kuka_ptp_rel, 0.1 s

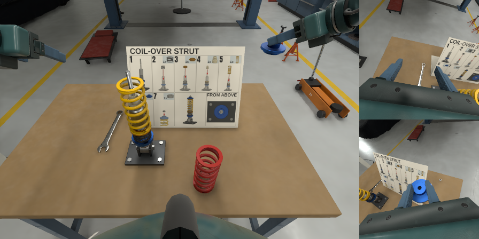R joints 60 47 -25 94 -106 77 -7, 604 -265 337, 67 47 -58, 58 -81 1, 31. L joints 74 74 -52 121 -116 75 43, 513 332 329, 76 -1 -64, -2 -100 0, 83. Torso joints 310. Base. Head 0 45. Camera 111 0 520, 71 0 -71, 0 -100 0

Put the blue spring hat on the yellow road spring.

R: PTP_REL {A1 0.66, A2 -0.16, A3 0.11, A4 2.78, A5 1.18, A6 1.33, A7 1.81}
R: GRIP(0.0)
